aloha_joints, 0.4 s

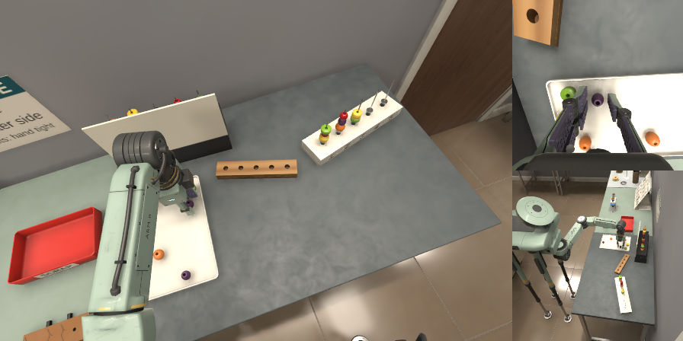R joints -78 97 83 95 -98 -97 79, 687 264 889, 0 0 -100, -99 12 0, 34. Torso joints 618. Base. Camera 382 125 1486, 48 -8 -88, -34 -94 -10
[-1.355, 1.699, 1.440, 1.653, -1.709, -1.688, 1.373, 0.28, 0.618, 0.000, 0.000, 0.000]

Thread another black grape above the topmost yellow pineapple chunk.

[-1.357, 1.698, 1.442, 1.655, -1.709, -1.684, 1.373, 0.28, 0.617, 0.000, 0.000, 0.000]
